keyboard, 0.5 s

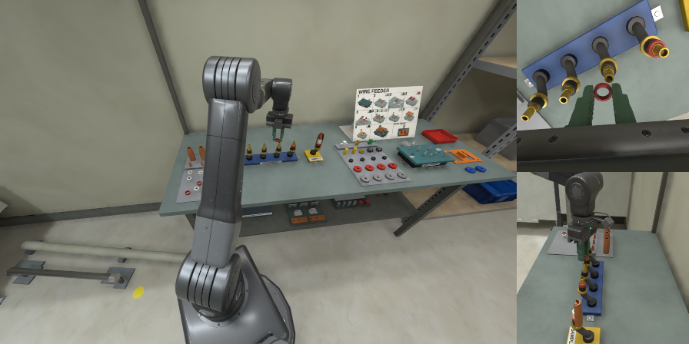R 92 466 697, -1 100 0, 97 1 -26, 22. Base. Camera 620, 0 70 71, 100 0 0

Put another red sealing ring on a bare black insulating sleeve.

> d10 f4 w7 e1 x22
